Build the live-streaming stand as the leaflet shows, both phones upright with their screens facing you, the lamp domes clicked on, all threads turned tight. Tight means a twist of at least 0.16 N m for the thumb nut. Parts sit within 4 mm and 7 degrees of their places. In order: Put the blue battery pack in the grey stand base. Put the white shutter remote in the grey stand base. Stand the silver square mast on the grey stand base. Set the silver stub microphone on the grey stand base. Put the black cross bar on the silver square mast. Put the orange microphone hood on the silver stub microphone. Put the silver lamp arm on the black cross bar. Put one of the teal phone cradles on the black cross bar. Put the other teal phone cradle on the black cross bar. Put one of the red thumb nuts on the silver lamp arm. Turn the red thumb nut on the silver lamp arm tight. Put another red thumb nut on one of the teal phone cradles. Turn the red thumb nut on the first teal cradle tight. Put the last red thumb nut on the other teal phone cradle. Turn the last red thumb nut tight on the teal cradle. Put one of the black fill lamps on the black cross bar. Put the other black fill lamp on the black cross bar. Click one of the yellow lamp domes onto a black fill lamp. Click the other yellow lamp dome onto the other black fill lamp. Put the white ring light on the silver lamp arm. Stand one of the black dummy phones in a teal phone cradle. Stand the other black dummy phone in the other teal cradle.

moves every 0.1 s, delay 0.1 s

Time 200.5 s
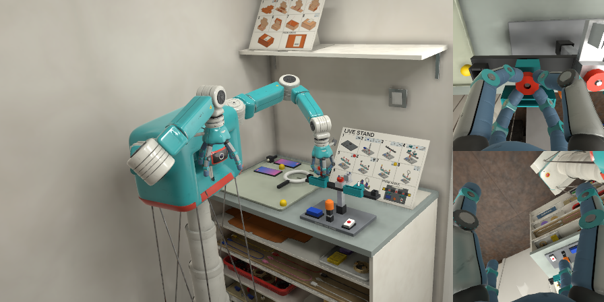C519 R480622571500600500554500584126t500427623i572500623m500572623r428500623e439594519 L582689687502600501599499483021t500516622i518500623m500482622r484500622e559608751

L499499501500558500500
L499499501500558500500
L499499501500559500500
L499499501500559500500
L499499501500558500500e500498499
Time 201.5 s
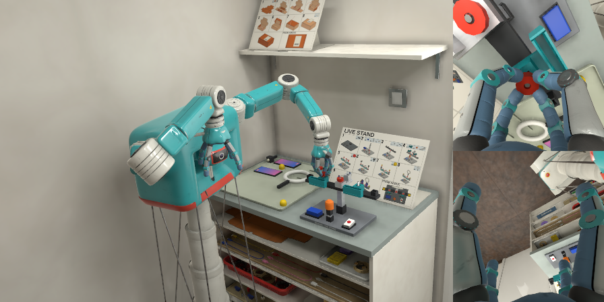C519 R480622571500600500554500584126t500427623i572500623m500572623r428500623e439594519 L581689687500600497430498429021t500516622i518500622m500482622r484500623e558607752

L500499501500559500500e501499498
L500499501500558500500
L501499500500558500500
L500500500500559500500
L500499500500557500500
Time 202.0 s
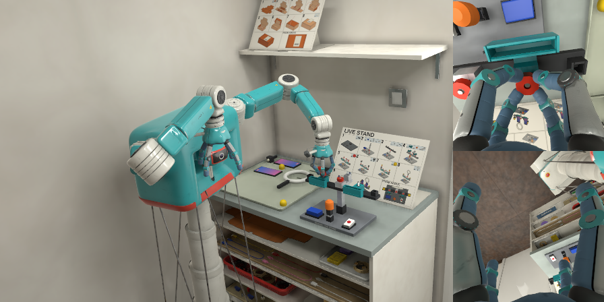C519 R480622571500600500554500584126t500427623i572500623m500572623r428500623e439594519 L582689687498600498405499530021t500516622i518500622m500482622r484500623e559608752

L500499500500549500500e502499496
L500499500500538500500
L500499500500521500500m499517492r519500489
L500499500500507500500
hold
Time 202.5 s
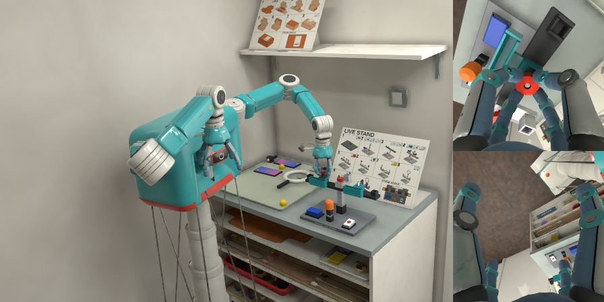C519 R480622571500600500554500584126t500427623i572500623m500572623r428500623e439594519 L582689687498600499453500588021t500516622i518500622m500482622r484500622e559608751

hold
Lt500494497i491500496m500509496r510500495
Lt500499500i499500500m500501500r501500500
Lt500501500i501500500m500499500r499500500
L499499500500498500500t500502500i502500500m500497500r498500500
L499500500500486500500t500503500i503500500m500496500r497500500
L499500500499472500500t500505500i505500500m500495500r495500500
